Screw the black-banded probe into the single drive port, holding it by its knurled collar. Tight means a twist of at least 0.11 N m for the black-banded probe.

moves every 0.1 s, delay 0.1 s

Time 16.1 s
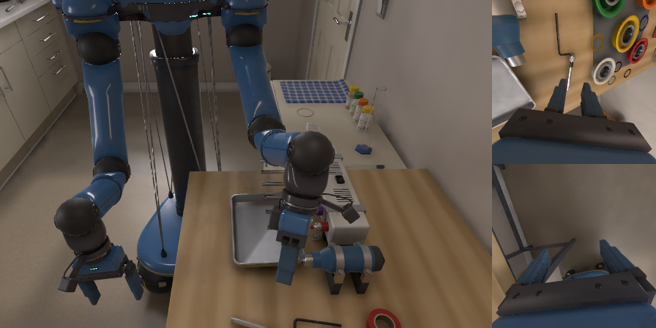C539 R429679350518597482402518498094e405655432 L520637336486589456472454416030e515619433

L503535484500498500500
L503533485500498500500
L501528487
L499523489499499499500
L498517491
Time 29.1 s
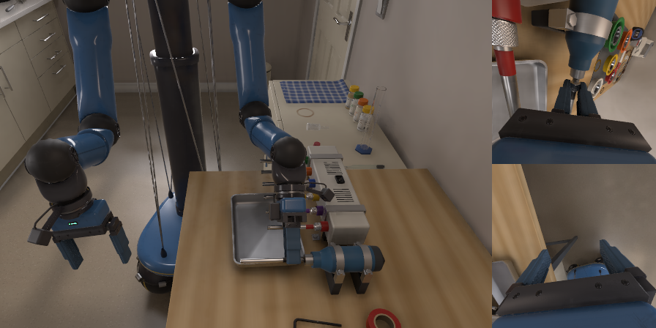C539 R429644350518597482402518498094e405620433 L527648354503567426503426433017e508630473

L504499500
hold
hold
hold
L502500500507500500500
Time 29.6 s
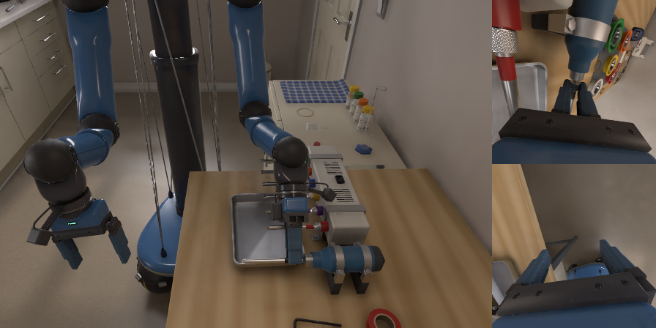C539 R429644350518597482402518498094e405620433 L528648354503568426503426433017e509629472

L501500500514500501500
R500500500 L501500500517500501500
L501500501517500501500
L501500501517500501500
L501500501517500501500
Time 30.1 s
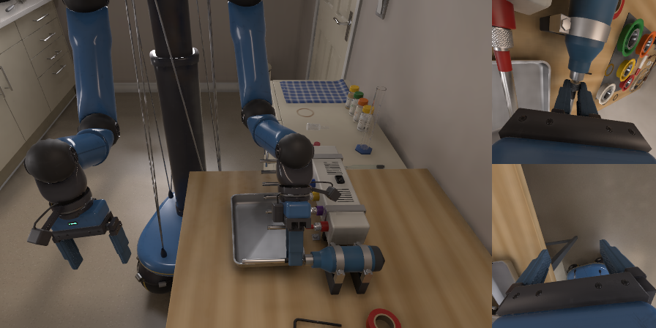C539 R429644350518597482402518497094e405620433 L528649354502583445504445417017e510622462

L501500501517500500500
L502500501517500500500
R501500500 L502500501517500501500
L501500501517500500500
L501500500517500500500
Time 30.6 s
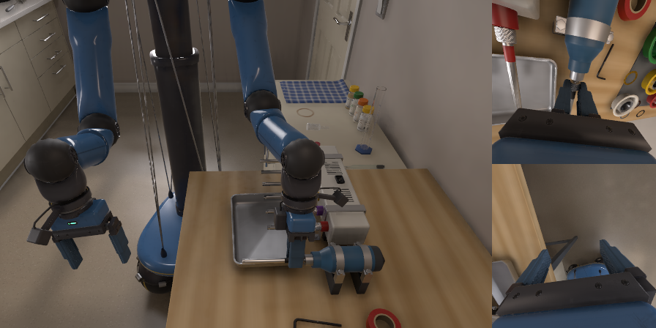C539 R429644350518597482402518498094e405620433 L528649355500597475504475403017e512607446

L501500501516500500500
L499500501510500500500
L496500500
hold
hold
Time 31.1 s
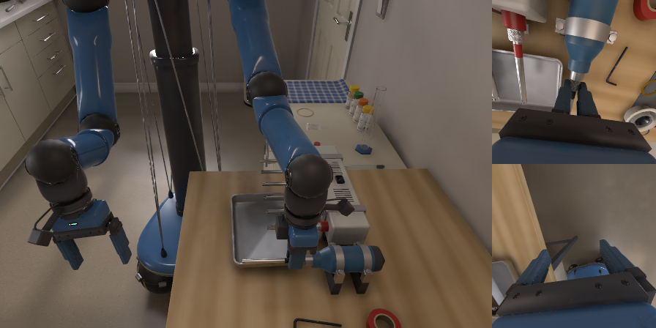C539 R430645350518597482402518497094e405620433 L528649355500600498505498400017e513590435

R499499501
L497500500
L497500500500500500516
hold
L496500500
R499500500
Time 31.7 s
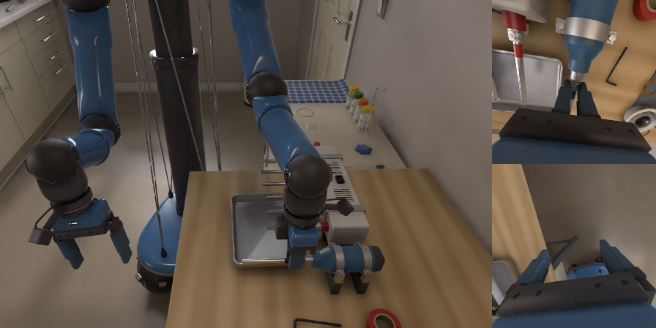C539 R430644350518597482402518498094e405620433 L528649355500600498505498400017e513590435

hold
hold
R500499500 L500499500
hold
hold
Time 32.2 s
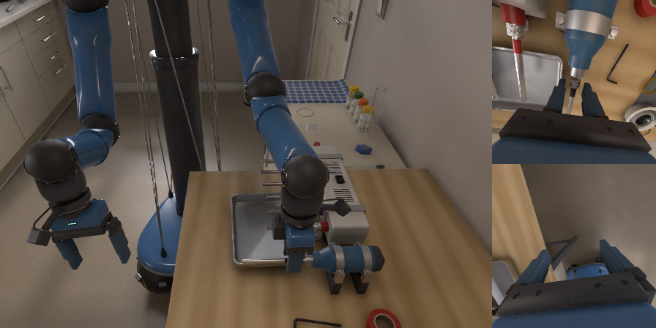C539 R429644350518597482402518498094e405620433 L526649355500600498505498400033e513591435

R500500501
L500500500
L501500500499500500500
L502500500493500497500
L502501500486500494500
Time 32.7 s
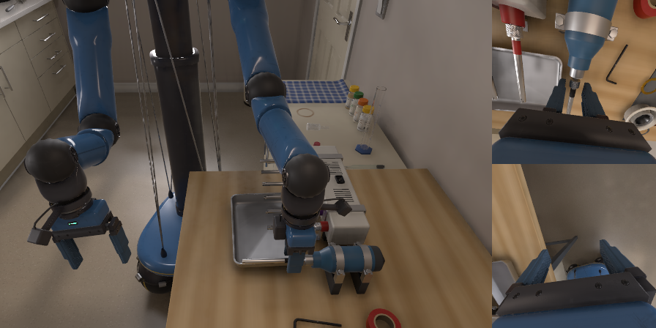C539 R429644350518597482402518498094e405620433 L527649354501600495505495400033e513591435

L501502500481499493500
L500500500477498492500
R500499500 L500500500475498491500
L500500499475497491500
L500500498477496492500
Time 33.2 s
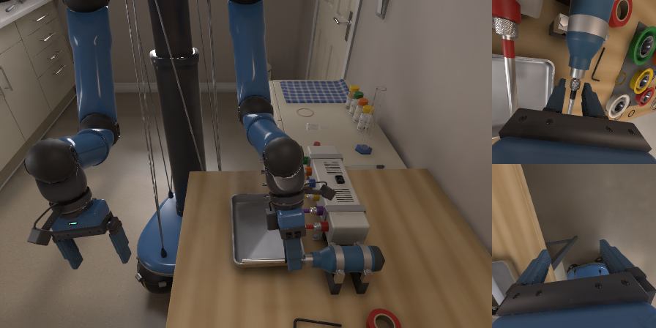C539 R429644350518597482402518498094e405620433 L527649354516589457504456410033e508616454

L500499498478496493500
L500499499481496494500
L500499500484497495500
L500499500490498497500
L500500500496499499500
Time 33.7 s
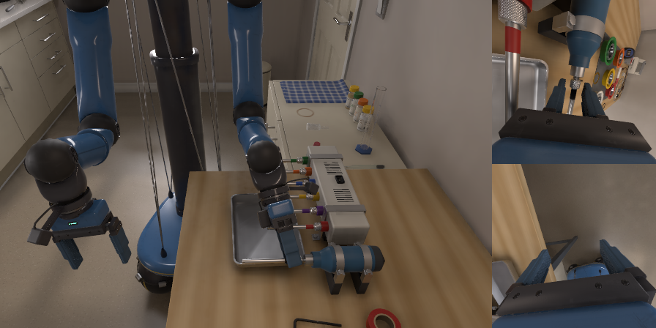C539 R429644350518597482402518498094e405620433 L527649354528567431503427431033e503629471

hold
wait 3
L500499500500500500467
hold
hold
hold
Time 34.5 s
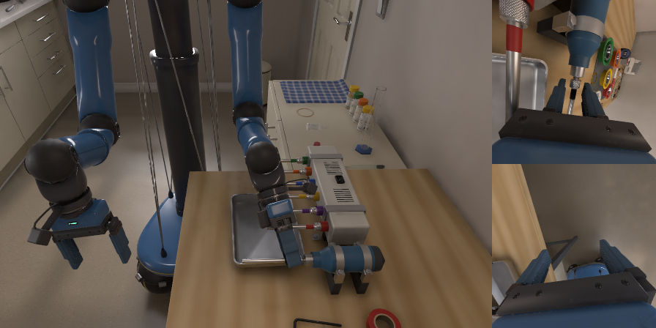C539 R429644350518597482402518498094e405620433 L527649353529565430503426433033e503630472

hold
hold
hold
hold
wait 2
L500500501504500500500
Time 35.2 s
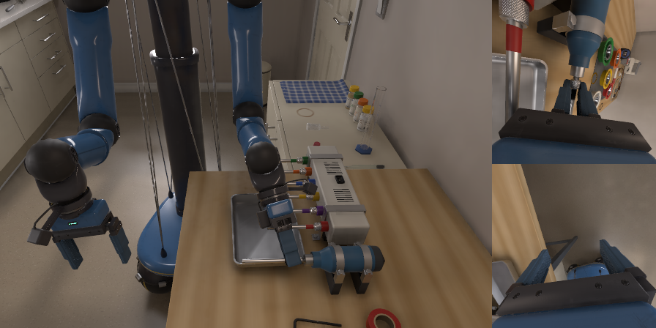C539 R429644350518597482402518498094e405620433 L527649353529565430503426433017e503630472

L500501501515500501500
L500501501524500501500
L500501501527500501500
L500501501526500501500
L500501501526500501500
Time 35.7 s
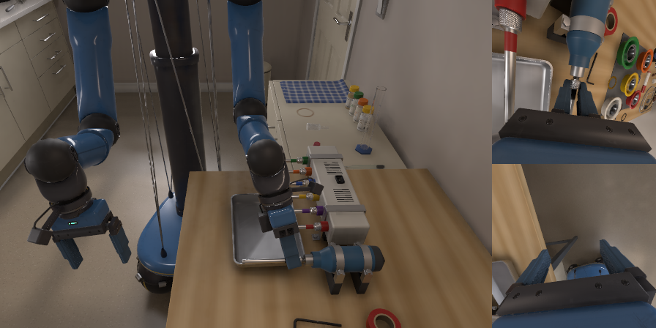C539 R429644350518597482402518497094e405620433 L527649354528587458504456410017e504620458

L500501501525500501500
L500500501521501501500
L500500501517501500500
L500500501514500500500
L500500501508500500500
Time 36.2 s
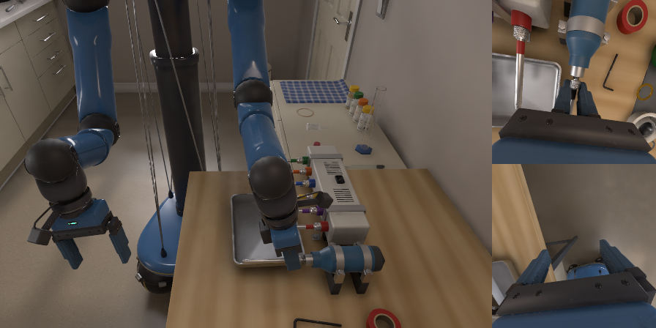C539 R429644350518597482402518498094e405620433 L527650355526597497504496400017e505597438

hold
L500499500
hold
L500499500500500500510
hold
L500500499498500500500
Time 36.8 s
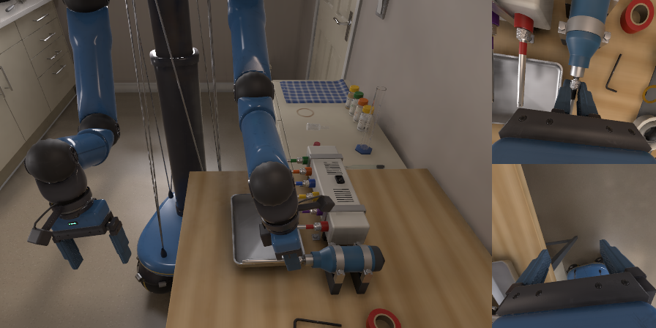C539 R429644350518597482402518498094e405620433 L527650355526597501504500400017e506590434

L500500499491500500500
L500500500485500499500
L500500500483500499500
L500499499481500499500
L500500498475500499500
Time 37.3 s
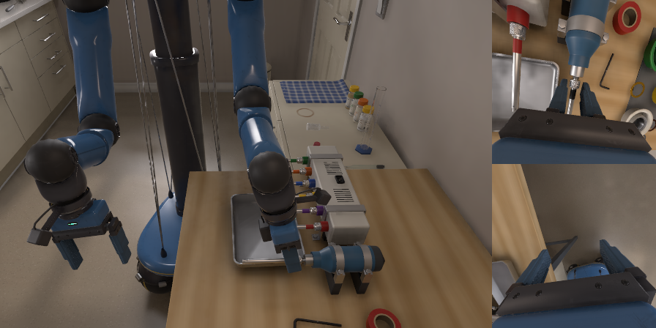C539 R429644350518597482402518498094e405620433 L527650354527595483504481402027e505605443

L500500498468500498500
L500499498464500498500
L500497499466500499500
L500497500479500499500
hold
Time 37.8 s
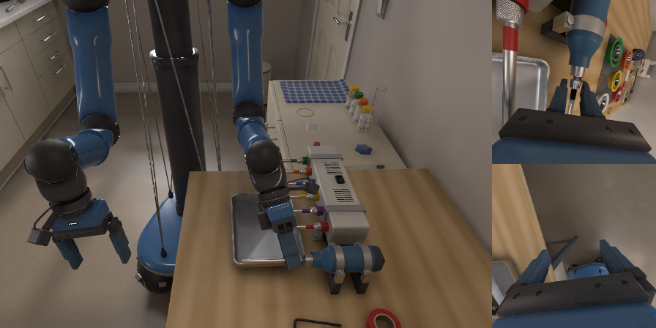C539 R429644350518597482402518498094e405620433 L527649353529570435503431428027e503628469

hold
hold
hold
hold
L500500501499500500473
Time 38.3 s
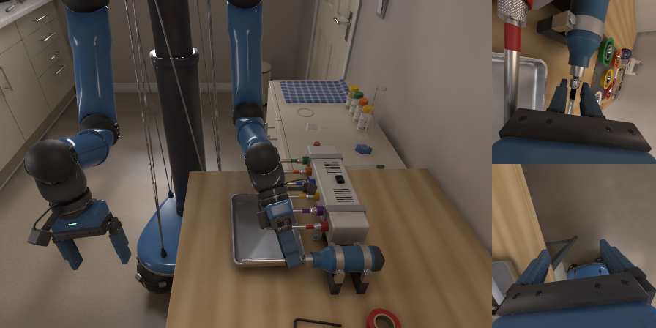C539 R429644350518597482402518498094e405620433 L527649353529566431503427432027e503629471

hold
L500500500499501500500
R500500500 L500500500501501500500
L500501501511500501500
L500502502522500501500
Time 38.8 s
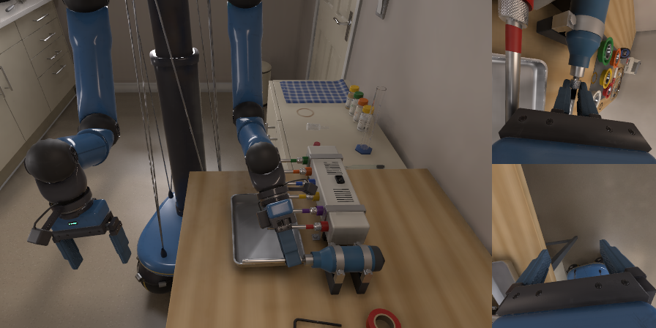C539 R429644350518597482402518498094e405620433 L527649353529565430502426432017e503630472

L500502502527500501500
L500502502527500501500
L500502502527500501500
L500501502526500501500
L500501502522500501500
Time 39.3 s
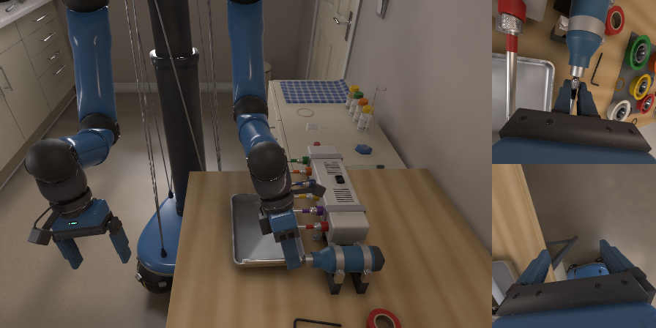C539 R429644350518597482402518497094e405620433 L527650354527591469504466406017e505613450

L500501501519500501500
L500501501516500501500
L500500501509500500500
L500500501503500500500
hold
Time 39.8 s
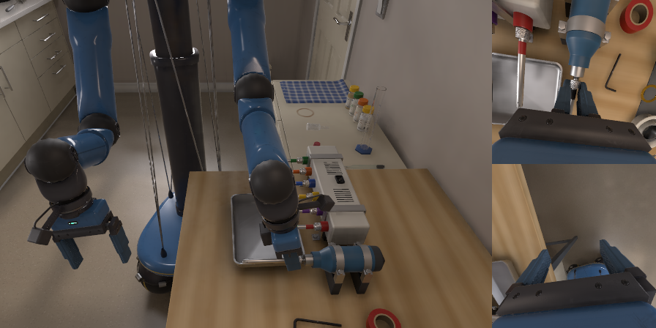C539 R429644350518597482402518498094e405620433 L527650355526597500505499400017e506591435

hold
L500500501500500500510
L500500500498500500500
L500500499492500500500
L500500499485500499500
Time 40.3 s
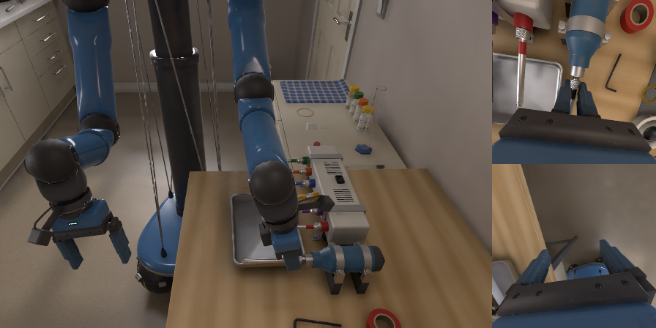C539 R429644350518597482402518498094e405620433 L527650355526597500505498400017e506592435

L501500499482500499500
L500500499480500499500
L500500498473500499500
L500499498467500499500
L501498498464500498500
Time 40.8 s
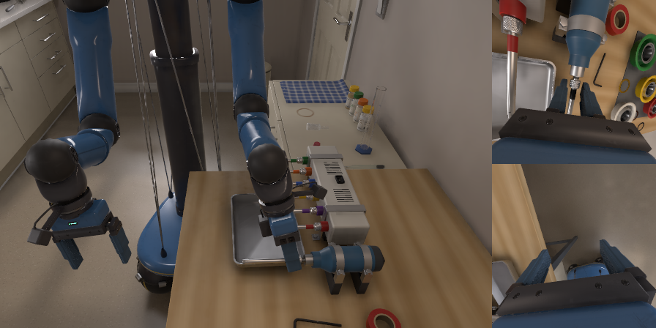C539 R429644350518597482402518498094e405620433 L527650354527589464504462408027e504615453

L500497499467500498500
L500497500480500499500
hold
L500500499
hold
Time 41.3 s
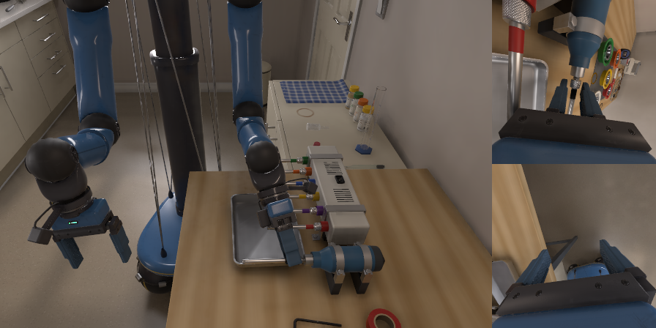C539 R429644351518597482402518498094e405620433 L528649354529565430503426433027e503630472

hold
L500499501500500500473
hold
hold
L500500500500501500500
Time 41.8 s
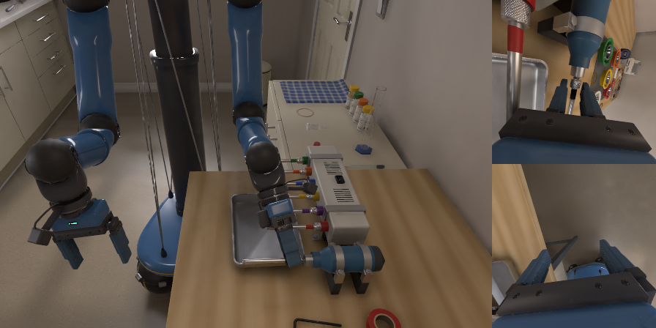C539 R429644350518597482402518498094e405620433 L528649354529565430503426433027e503630472

L500500500502501500500
L500501500512500500500
L500502501522500501500
L500502501526500501500
L500502501527500501500
